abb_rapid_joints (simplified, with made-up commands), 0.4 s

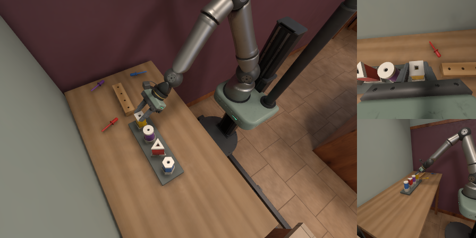R joints 49 24 47 121 45 -11 119, 619 -67 124, 76 0 -65, 0 -100 0, 37. Torso joints 493. Base. Camera 731 346 788, -32 -40 -86, -84 54 6
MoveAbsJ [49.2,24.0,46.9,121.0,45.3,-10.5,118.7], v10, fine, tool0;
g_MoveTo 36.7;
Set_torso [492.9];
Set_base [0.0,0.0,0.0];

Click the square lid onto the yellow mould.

MoveAbsJ [46.7,22.6,43.7,120.6,47.7,-8.4,117.4], v40, fine, tool0;
g_MoveTo 51.7;
Set_torso [492.0];
Set_base [0.0,0.1,0.0];
